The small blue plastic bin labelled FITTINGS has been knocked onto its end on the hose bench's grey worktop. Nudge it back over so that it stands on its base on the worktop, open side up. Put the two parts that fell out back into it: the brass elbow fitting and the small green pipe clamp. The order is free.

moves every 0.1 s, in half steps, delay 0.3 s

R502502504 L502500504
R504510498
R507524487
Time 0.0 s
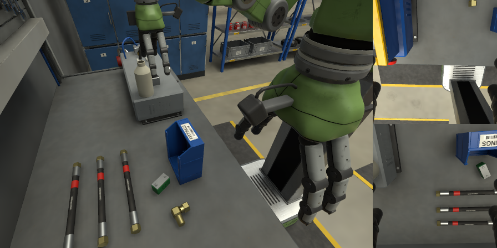C542 R474554384500600500534500406126t518426647i518574647m482574647r482426647e539515420 L531554290500600500466500594126t518574647i518426647m482426647r482574647e591518332

R511546473500498500500 L502502502
R513566458
R516578450498498500500
R518580448498496502500
R517584454
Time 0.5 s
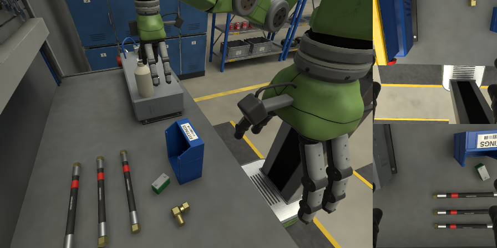C542 R475561380501600500535500406126t518426647i518574647m482574647r482426647e539519418 L531554290500600500466500594126t518574647i518426647m482426647r482574647e591518332

R512586462
R509576477498498500500
R505558491
R504536500
R502516504
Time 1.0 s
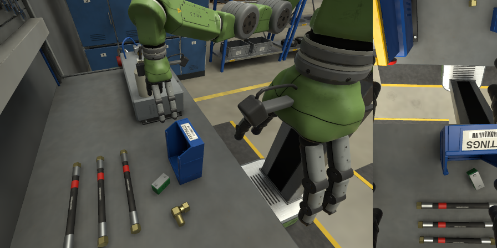C542 R478583367501600501537500407126t518426647i518574647m482574647r482426647e540533412 L531554290500600500466500594126t518574647i518426647m482426647r482574647e591518332

hold
hold
hold
hold
hold
